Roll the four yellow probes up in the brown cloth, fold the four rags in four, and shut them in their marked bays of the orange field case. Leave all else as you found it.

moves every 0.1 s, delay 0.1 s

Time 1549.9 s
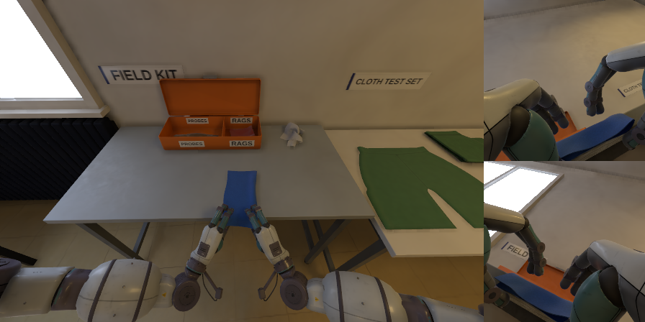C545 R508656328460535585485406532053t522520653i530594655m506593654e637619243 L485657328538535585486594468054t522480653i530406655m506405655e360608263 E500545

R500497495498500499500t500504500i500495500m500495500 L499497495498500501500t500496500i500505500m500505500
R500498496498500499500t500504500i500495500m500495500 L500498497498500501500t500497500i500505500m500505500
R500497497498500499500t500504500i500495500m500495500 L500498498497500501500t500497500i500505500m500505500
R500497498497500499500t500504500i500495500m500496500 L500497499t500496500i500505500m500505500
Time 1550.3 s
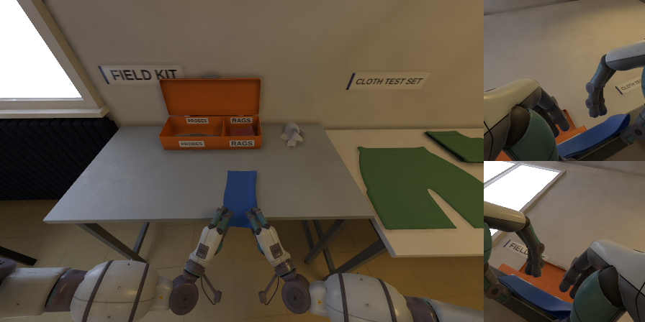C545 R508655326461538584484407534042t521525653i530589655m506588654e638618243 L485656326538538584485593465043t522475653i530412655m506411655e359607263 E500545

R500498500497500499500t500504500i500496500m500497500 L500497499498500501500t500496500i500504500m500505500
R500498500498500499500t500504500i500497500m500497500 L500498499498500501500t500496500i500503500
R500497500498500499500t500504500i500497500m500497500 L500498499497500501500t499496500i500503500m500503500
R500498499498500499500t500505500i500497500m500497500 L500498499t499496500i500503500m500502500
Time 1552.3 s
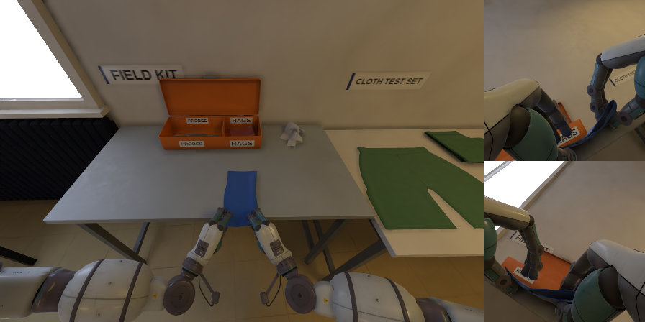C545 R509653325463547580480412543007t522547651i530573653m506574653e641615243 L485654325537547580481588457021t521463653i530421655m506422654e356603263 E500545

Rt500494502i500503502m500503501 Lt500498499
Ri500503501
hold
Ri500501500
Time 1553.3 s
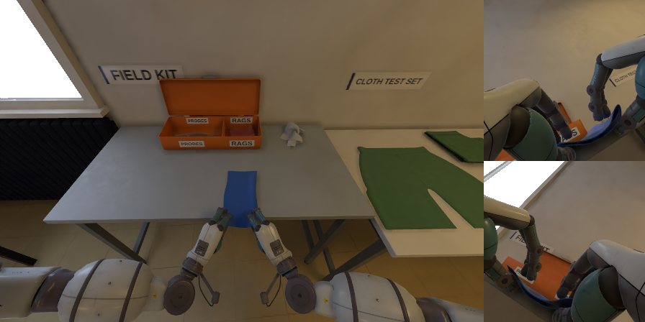C545 R509653325463547580480412543016t522540653i530576654m506576655e641615243 L485654325537547580481588457014t521459653i529425654m506424654e356603263 E500545

Rt500501500m500499500 Li500501500
Rt500502500 Lt500499500i500501500
Rt500507498i500496499m500498499 Lt501493498i500504499m500502499
Rt499502500i500498500m500498500 Lt500497500i500501500m500502500
R500499500i500501500m500499500 L500499500t500499500m500501500
Rt501507498i500496499m500498499 Lt500493498i500505499m500502499
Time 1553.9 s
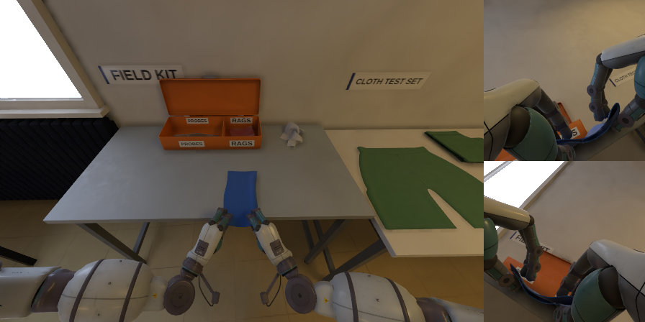C545 R509653325463547580480412543009t522544652i530574654m506574654e641615243 L485654325537547580481588457009t522456653i529427654m506425654e356603263 E500545

Rt502517494i500489496m500494497 Lt499500500i500501500m500501500
Rt502520492i500487495m500493497 Lt500498499i500501499
Lt500504501i500498501m500499501
Lt500500501i500501501m500502501
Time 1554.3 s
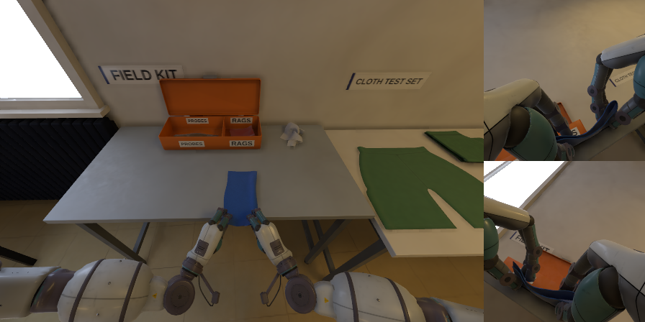C545 R509652325463547580480412543000t522550651i530570653m506571653e641615243 L485654325537547580481588457006t521454652i529429654m506426654e356603263 E500545

Ri499491497 Lt500499500i501500500m500501500
Lt501488496i500507497m500505498
Rt502515495i499490497 Lt500499500i500502500m500503499
L500499500t500500501i500501501m500504500
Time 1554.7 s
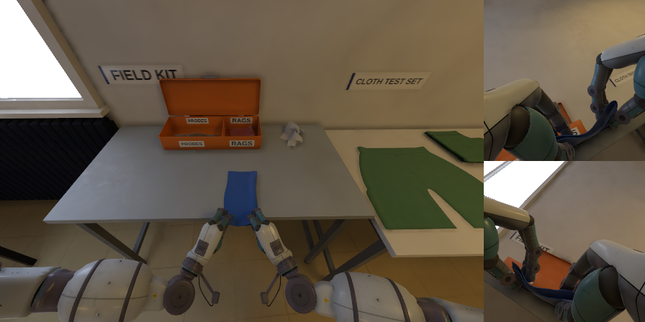C545 R509652325463547580480412543000t522551651i529570653m506572653e641615243 L485654325537547580481588457001t522451652i530431653m506428654e356603263 E500545

R500499500t502516494m501494498 Lt500506502i500496501m500503501
Ri500489496m501493498 Lt500504501m500504501
Lm500504500
Lm500505500
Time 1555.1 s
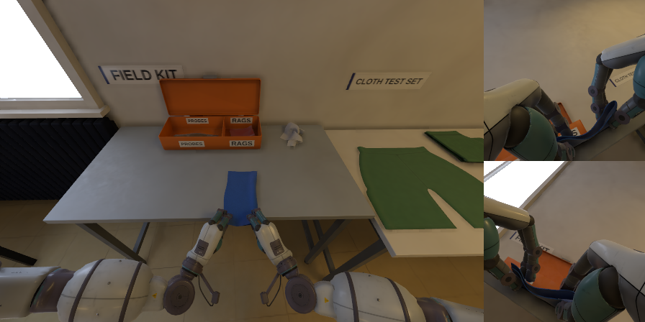C545 R509652325463547580480412543000t522551651i529570653m506571654e641615243 L485653325537547580481588457005t521456653i530427655m506433655e356603263 E500545

Rt502517494m500493497 Lm500505500
Lt501492498i500505499m500502499
Ri500488496 Lt502483494i500511496m500503497
Rm500492497 Lt502476491i499515494m501505496
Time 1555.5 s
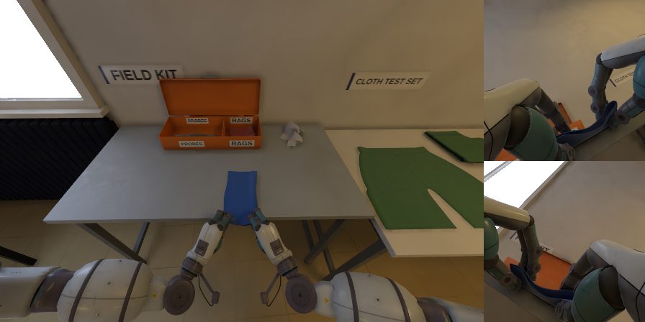C545 R509652325463547580480412543000t522551651i529570654m506571654e641615243 L485653325537547580481588457001t522455653i530428654m506438655e356603263 E500545

hold
hold
Rt502518493i499487495 Li500511496
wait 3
R500499500499500500500 L500499500498500500500
R500497501497500500500 L500497501497500500500
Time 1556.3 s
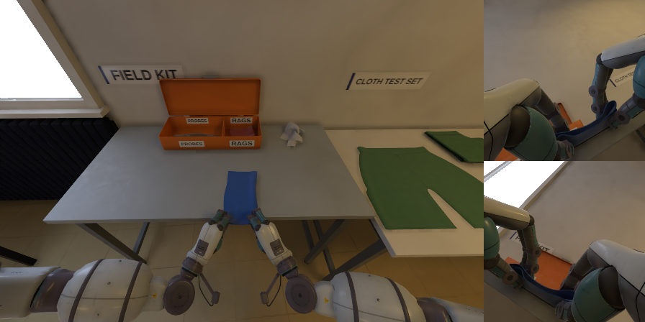C545 R509652325463547580480412543000t522551651i529570654m505571654e641615243 L485653325537547580481588457000t522450652i529432653m506436654e356603263 E500545

R500495503495500500500 L500495503495500500500
R500493505493499499500 L500493505493500501500
R500491505490499499500 L500491505490500501500
R501490506489500499500 L500489506489500501500e493485505
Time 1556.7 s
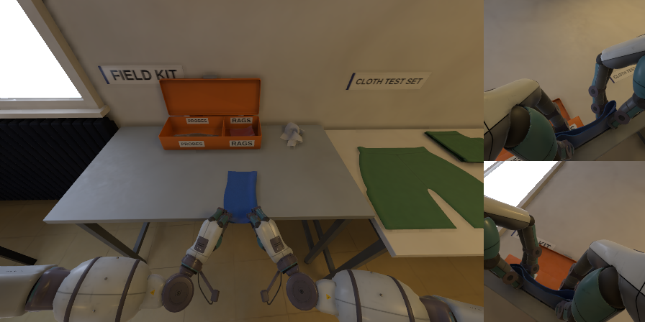C545 R509651326462552577480415548000t522551651i529570654m505571654e642613243 L485652326536552577481585451000t522450652i529432653m506436654e354601263 E500545

R500489506488500500500 L500488507488501500500e493483507
R500488508488500500500 L500489508488501500500e493483507
R501488509488500499500 L500489509488500500500e494484506
R501488510488500499500 L501489509488500500500e495484508
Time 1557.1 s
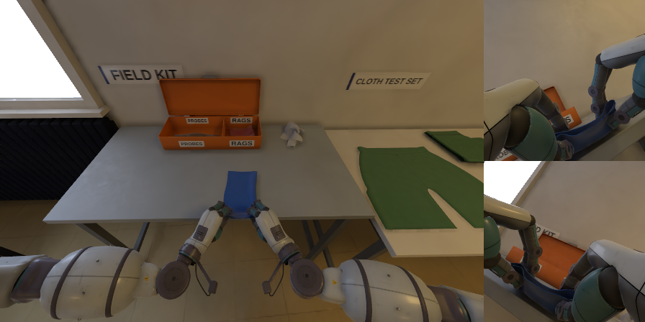C545 R509647329463564567479424561000t522551651i529570654m505571654e645609246 L485648329536564567480576438000t522450652i529432653m506436654e351595265 E500545

R500489510488500500500 L500489509488500501500
R500490511488500500500 L500489511488500501500
R500488511488500500500e503482520 L500488512488500500500
R501488512488500500500 L501489511488501500500
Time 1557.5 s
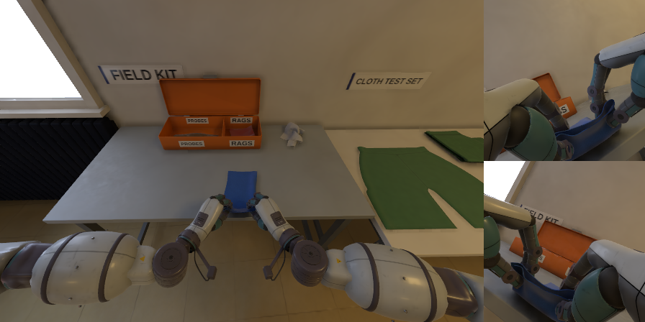C545 R509643332463575555479436573000t522551651i529570654m505571654e646604253 L485644332536575556480565426000t522450652i529432653m506436654e350588268 E500545

R501488512488500500500 L501490511488501500500
R501490512488500499500 L500490511488500500500
R501490512488500499500 L500490512488500500500
R501491513488500500500 L500491513487500500500
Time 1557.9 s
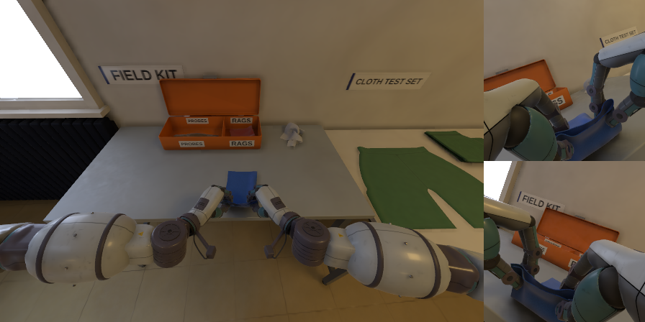C545 R509639337463583542478449583000t522551651i529570654m505571654e647597261 L485641337536583542480551417000t522450652i529432653m506436654e349581273 E500545

R501493515488500500500 L500493515488500500500e502478517
R501494516488500500500 L500494515488500500500
R501494516488500500500 L501495515488500500500
R501494516488500500500 L501495516488500500500
